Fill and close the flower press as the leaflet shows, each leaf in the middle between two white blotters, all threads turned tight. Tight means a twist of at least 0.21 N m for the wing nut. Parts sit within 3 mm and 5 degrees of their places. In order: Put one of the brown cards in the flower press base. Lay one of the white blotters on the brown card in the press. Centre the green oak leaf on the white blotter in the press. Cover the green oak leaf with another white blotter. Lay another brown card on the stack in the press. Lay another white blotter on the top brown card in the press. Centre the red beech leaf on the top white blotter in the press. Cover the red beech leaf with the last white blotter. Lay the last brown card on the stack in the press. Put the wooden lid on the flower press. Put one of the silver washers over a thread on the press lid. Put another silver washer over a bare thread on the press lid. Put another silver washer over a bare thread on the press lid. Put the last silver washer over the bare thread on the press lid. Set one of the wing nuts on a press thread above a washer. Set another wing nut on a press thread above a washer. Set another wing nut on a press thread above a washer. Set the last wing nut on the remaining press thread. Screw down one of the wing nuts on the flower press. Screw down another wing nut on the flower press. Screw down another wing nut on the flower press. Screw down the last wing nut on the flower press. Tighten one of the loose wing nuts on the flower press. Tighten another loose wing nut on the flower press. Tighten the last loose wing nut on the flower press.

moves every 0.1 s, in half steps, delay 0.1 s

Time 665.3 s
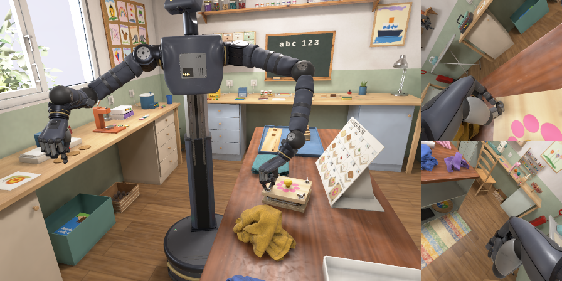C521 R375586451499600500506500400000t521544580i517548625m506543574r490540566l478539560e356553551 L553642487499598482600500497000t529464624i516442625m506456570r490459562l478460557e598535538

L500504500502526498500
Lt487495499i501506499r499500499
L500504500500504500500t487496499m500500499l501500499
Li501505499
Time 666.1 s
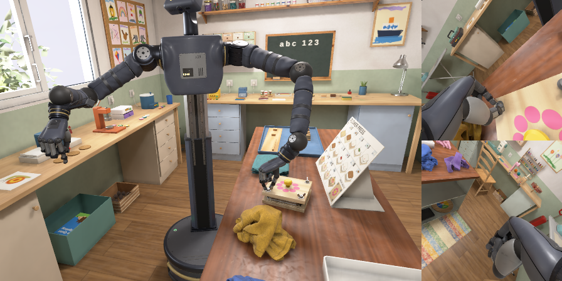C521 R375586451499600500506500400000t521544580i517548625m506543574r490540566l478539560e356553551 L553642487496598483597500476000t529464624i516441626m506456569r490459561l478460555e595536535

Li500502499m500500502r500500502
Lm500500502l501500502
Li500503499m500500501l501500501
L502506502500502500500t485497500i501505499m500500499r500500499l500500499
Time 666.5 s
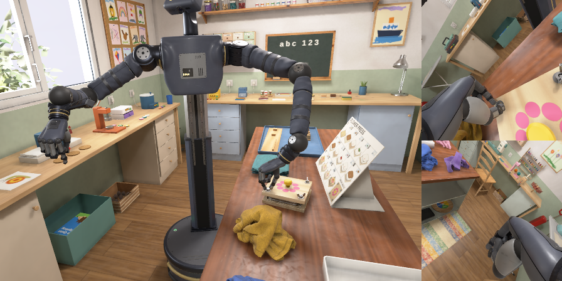C521 R375587451499600500506500400000t521544580i517548625m506543574r490540566l478539560e356553551 L553642487495599484595500469000t531463623i516441625m506456572r490459563l479461557e593536533

L502506502498492500500t485496499i501506498m500500497r500500498l500499498
L502504504498478500500m500500497r500500497
L502504504498466500500t485497500i501505499m500500497r500499498l501499498
L502504504498456500500t490497500
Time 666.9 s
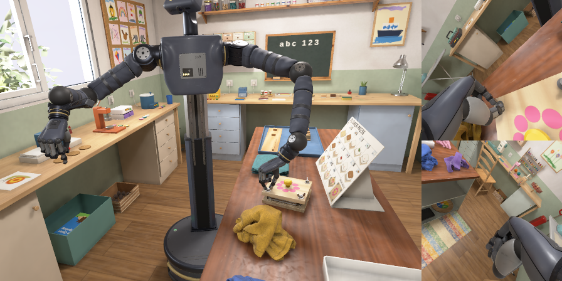C521 R374587450500600500506500400000t521544580i517548625m506543574r490540566l478539560e356553551 L553642487497599483598499481000t528463624i516442625m506456569r490459561l478460556e595536535

L502504504496452502500t491499500i500502500m500500501r500500501l500501500
L502504504496450502500t493503500i500497500m500501503r500500502l501501503
L502504502498450500500t492506500i499494500m500502504l500501504
L500504502500450500500t492505500i500494500m500501504r500500502l500501504
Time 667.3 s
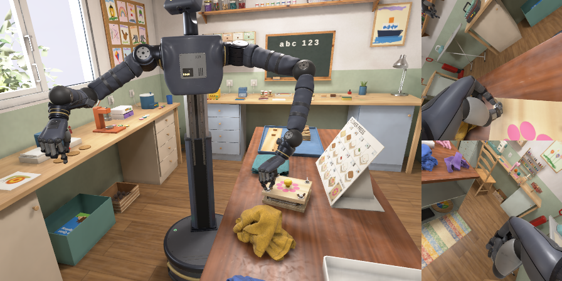C521 R375587451499600500506500400000t521544580i517548625m506543574r490540566l478539560e356553551 L553642488503598481599500517002t522466624i516441625m506457570r490459562l479461557e600534541

L500502500502454500500t492505500i499495500m500500502r500500502l500500502
L502502498502460500500i499498500m500499502r500500502
L500502498500470500500t499501500r500500502
L500504500500478500500
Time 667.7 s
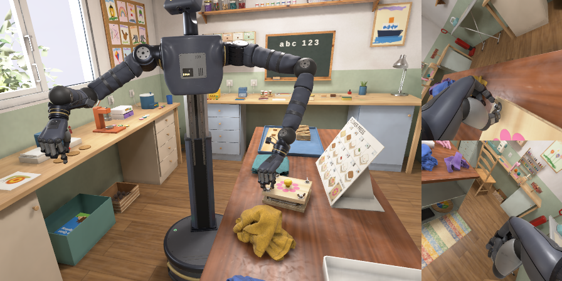C521 R375587451499600500506500400000t521544580i517548625m506543574r490540566l478539560e356553551 L553642488509598485588499547011t514472625i515435625m506457574r490459564l479461559e601532542

Lt501499500i500501500r500501501
L502500500t501499500
L500482500
L502462500500498500500t501496500i501504500
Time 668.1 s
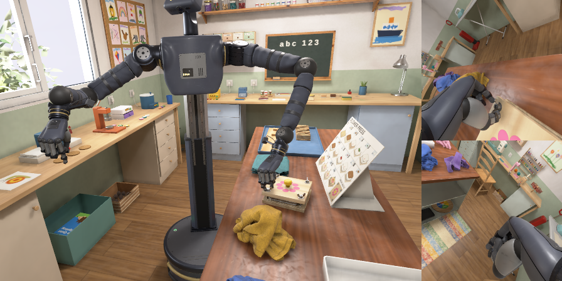C521 R375587451499600500506500400000t521544580i517548625m506543574r490540566l478539560e356553551 L553641489510598486585499553010t515471625i515436625m506457574r490460566l479461559e602532542

L510448501500490502500t501494499i501506499
L523446506500478504500t500497500i500503500
L551454513501452506500t500494498i500506498
L576468520503426510500t500501500i500499500e543482579
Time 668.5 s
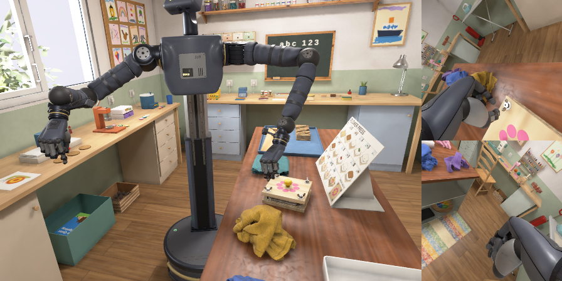C521 R374587450500600500506500400000t521544580i517548625m506543574r490540566l478539560e356553551 L556630489510599486578501563003t515466624i516440625m506457574r490460566l479461559e605522544

L590478525503412512500e544506601
L594484527503410510500e536518604
L594496525503410510500e522520583
L592512525503412510500
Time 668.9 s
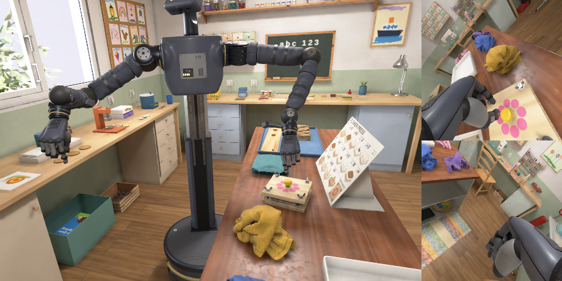C521 R375586451499600500506500400000t521544580i517548625m506543574r490540566l478539560e356554551 L575625495508600494524504597004t515467624i516440625m506457574r490460566l479461559e613522564

L584522520503418508500
L575526517501426508500
L563528514501438506500
L551528513502452504500
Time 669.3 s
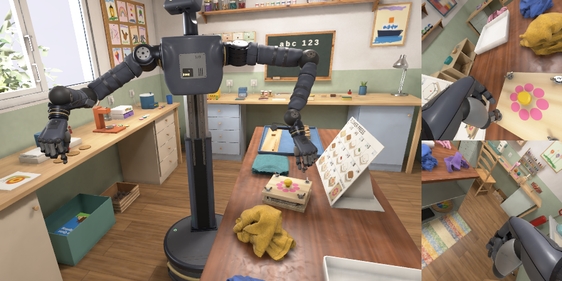C521 R374587450500600500506500400000t521544580i517548625m506543574r490540566l478539560e356553551 L592629500502600499466501594004t515467624i516440625m506457574r490460566l479461559e615525571

L531530507502470502500
L516532504500486502500
L504524500500496500500
hold
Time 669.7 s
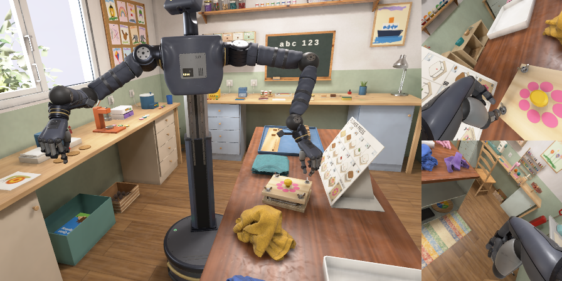C521 R375587451499600500506500400000t521544580i517548625m506543574r490540566l478539560e356553551 L598635501500600500448500586004t515467624i516440625m506457574r490460566l479461559e614528569

hold
hold
hold
hold
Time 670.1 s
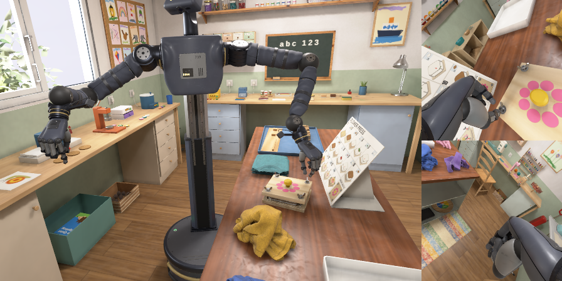C521 R375587451499600500506500400000t521544580i517548625m506543574r490540566l478539560e356553551 L598635501500600500448500586004t515467624i516440625m506457574r490460566l479461559e614528569

Le501504508
Le502510518
hold
hold
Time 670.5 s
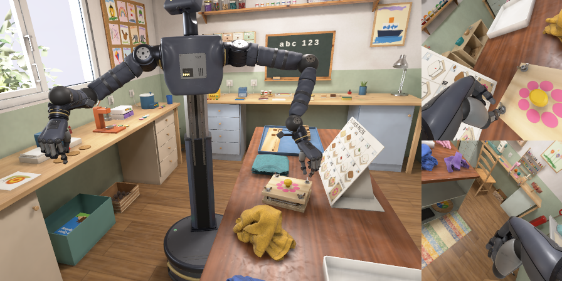C521 R375587450500600500506500400000t521544580i517548625m506543574r490540566l478539560e356554551 L598635501500600500449500586004t515467624i516440625m506457574r490460566l479461559e614530570

hold
hold
L500518498500498500500
L502532496
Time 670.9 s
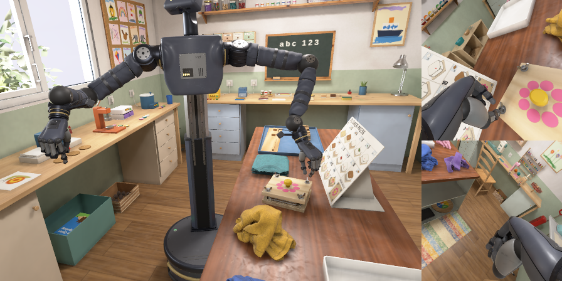C521 R375587451499600500506500400000t521544580i517548625m506543574r490540566l478539560e356554551 L598635501500600500448500586004t515467624i516440625m506457574r490460566l479461559e614530571

L502536498500498500500
L500530498
L500520500
L500508500500502500500t500498500i500502500
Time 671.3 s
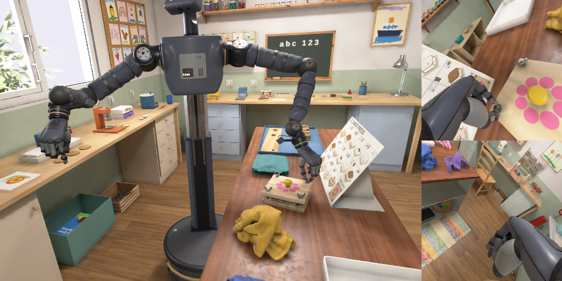C521 R375587451499600500506500400000t521544580i517548625m506543574r490540566l478539560e356554551 L598642501500600500447500585004t515467624i516440625m506457574r490460566l479461559e612534568

L502504500500516500500t500495499i500504499
L502502500500532500500t500493498i500506498m500500498r500500498l500500498
L502502500500540500500t500492498i501507498m500500497r500500497
L502504500500542502500t500491498i501508498m500500497r500500497l501500497
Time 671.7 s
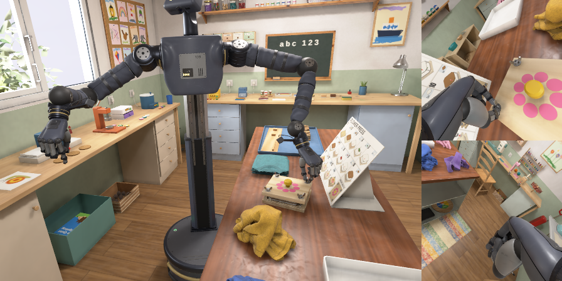C521 R374587451499600500506500400000t521544580i517548625m506543574r490540566l478539560e356554551 L598642501500600500461500592001t516465624i516441625m506457573r490460565l478461558e613533569

L502504500500542502500t499493498m500500497r500500497
L500504498500542500500t498492498i502509497m500500497r500500497l501499498
L500504498500542500500t497495498i501506498m500500497r500500497l500500498
L498504498500538502500t496494498i501507498m500500497r500499498l500500498
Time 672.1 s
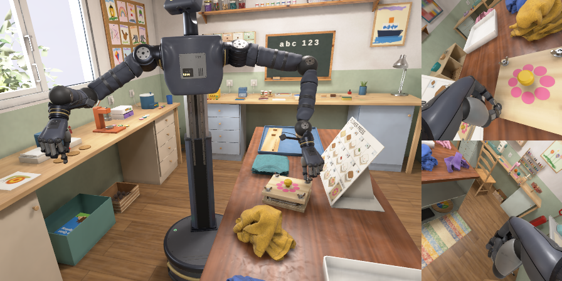C521 R375586451499600500506500400000t521544580i517548625m506543574r490540566l478539560e356554551 L598642501500600500491500600001t520465624i516441625m507456569r490460561l479460555e614532571

L498504500500524502500l500499498
Lr500498499l500499499
Lr500499500
L496504500500502500500l500500501
hold
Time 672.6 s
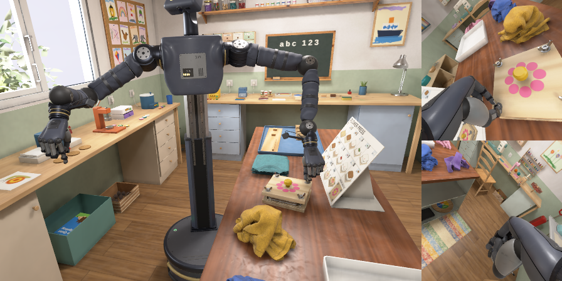C521 R375587451499600500506500400000t521544580i517548625m506543574r490540566l478539560e356554551 L599642501500600500505500600001t522464624i515440626m507456567r490458559l479459553e614531571

hold
L496504498500516502500
L498504498500532502500
L498504498500540500500
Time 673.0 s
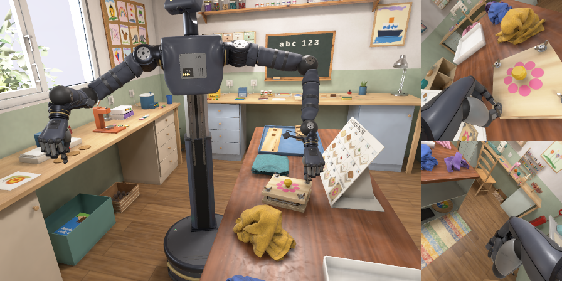C521 R375586451499600500506500400000t521544580i517548625m506543574r490540566l478539560e356554551 L599642501500600500513500599001t522464624i516440625m507456567r490458559l478459554e614531571

L498504498500538500500
L498504500500526500500
hold
hold
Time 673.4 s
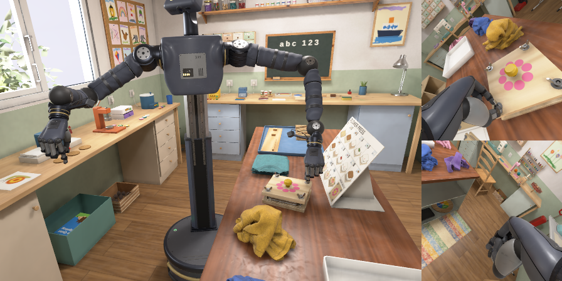C521 R375587451499600500506500400000t521544580i517548625m506543574r490540566l478539560e356554551 L599642501500600500534500594001t523464624i516440626m507456567r490458559l478459554e613532570

L500504500500514502500
L498504500500528502500
L498504498500534500500e497508494
L498504498500534500500
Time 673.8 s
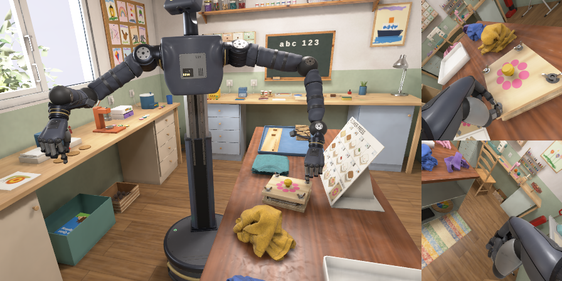C521 R375586451499600500506500400000t521544580i517548625m506543574r490540566l478539560e356554551 L598642501500600500545500589001t523464624i516440626m507456567r490458559l478459554e613532570

L500504500500522500500
hold
hold
L500504500500514500500
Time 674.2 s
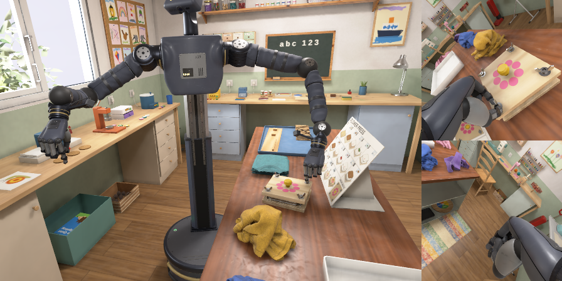C521 R375587451499600500506500400000t521544580i517548625m506543574r490540566l478539560e356553551 L598642501500600500556500583001t524464624i516440625m507456567r490458559l478459554e613534569

L498504500500526500500
L498504498500532500500
L498504498500530500500
L500504500500520500500
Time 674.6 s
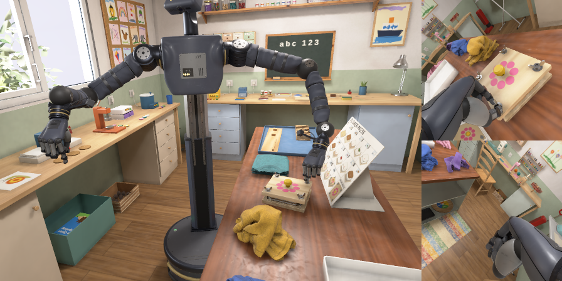C521 R375587451499600500506500400000t521544580i517548625m506543574r490540566l478539560e356553551 L598642500500600500569500572001t524464624i516440625m507456567r490458559l478459554e612535567

L500504500
hold
hold
L500504500500514500500
L498504500502528500500
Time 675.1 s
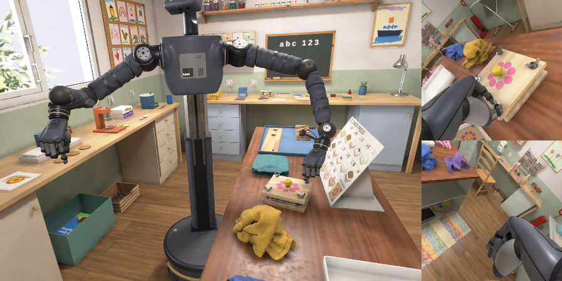C521 R375587451499600500506500400000t521544580i517548625m506543574r490540566l478539560e356553551 L598642500500600500573500568001t524464624i516440625m507456567r490458559l478459554e611535566

L498504498502534500500
L498504500500534500500
L498504500500522500500
hold
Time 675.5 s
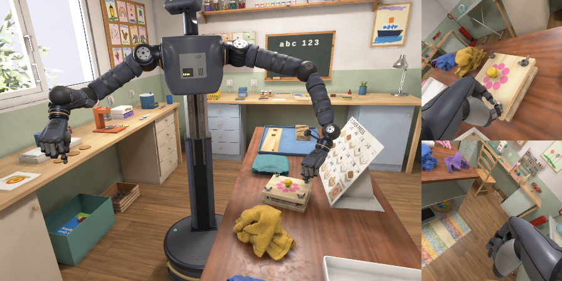C521 R375587451499600500506500400000t521544580i517548625m506543574r490540566l478539560e356553551 L598642500500600500586500552001t524464624i516440625m507456567r490458559l478459554e610537562

hold
L500504500500516500500
L498504500500528500500
L498504500500534500500
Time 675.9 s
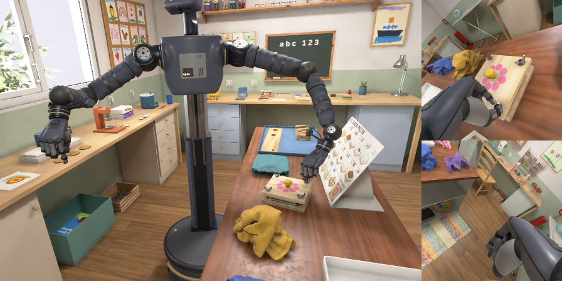C521 R375586451499600500506500400000t521544580i517548625m506543574r490540566l478539560e356553551 L598642500500600500589500545001t524464624i516441625m507456567r490458559l478459554e609538561

L498504500500532500500
L498504500500522500500
hold
L500504500
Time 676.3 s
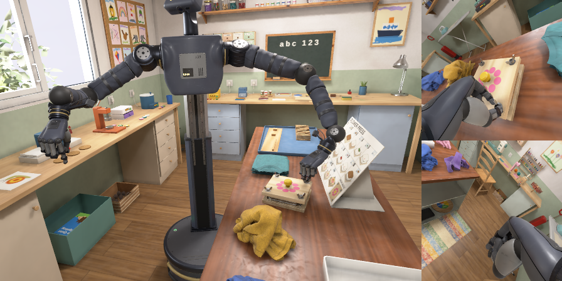C521 R375587450499600500506500400000t521544580i517548625m506543574r490540566l478539560e356553551 L598642500500600500596500527001t525464624i516441625m507456567r490458559l478459554e607540557

hold
hold
L500504500500510500500
L500504500500522500500
L498504498502526500500
